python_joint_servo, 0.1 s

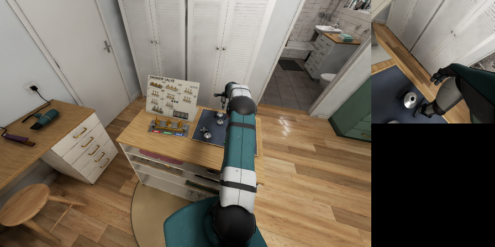R joints 28 58 57 27 -2, 720 -349 140, 2 -2 -100, 89 -46 3, 63, tips 15 8 124, 24 86 125, 6 87 125. Torso joints 659. Base. Head -16 46. Camera -8 150 775, 68 -19 -71, -28 -96 0
arm.servo_j([0.496, 1.015, 0.997, 0.472, -0.028])
arm.gripper.move(0.063)
arm.move_thumb(0.015, 0.008, 0.124)
arm.move_index(0.024, 0.086, 0.125)
arm.move_middle(0.006, 0.087, 0.125)
torso.move(0.659)
base.move(0.000, 0.000, 0.000)
head.move(-0.283, 0.801)

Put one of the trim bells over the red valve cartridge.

arm.servo_j([0.491, 1.024, 0.983, 0.476, -0.024])
arm.gripper.move(0.064)
